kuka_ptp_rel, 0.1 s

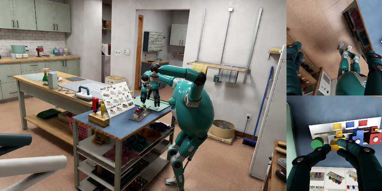R joints 107 62 -69 116 103 -90 16, 419 -115 972, -2 4 -100, 47 88 3, 11, tips 0 -15 146, 12 13 147, -12 13 147. L joints 21 136 7 91 -45 94 -58, 398 426 1156, 0 0 -100, 35 -94 0, 126, tips 0 75 145, 12 -74 147, -12 -74 147. Torso joints 429. Base. Camera 553 1732 1597, -6 -95 -29, -100 4 7

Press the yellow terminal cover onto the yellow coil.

R: PTP_REL {A1 -0.43, A2 -0.92, A3 -0.28, A4 -0.11, A5 -0.59, A6 0.44, A7 -0.47}
R: GRIP(0.0)
